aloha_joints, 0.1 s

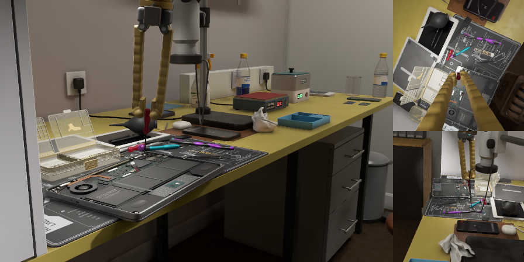R joints 10 29 104 1 39 52, 867 -149 124, 14 -2 -99, -88 -46 -11, 12. Camera 305 569 274, 51 -84 -22, -86 -52 0
[0.176, 0.501, 1.814, 0.009, 0.685, 0.907, 0.08]

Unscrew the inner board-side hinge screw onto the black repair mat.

[0.176, 0.503, 1.816, 0.009, 0.681, 0.510, 0.00]
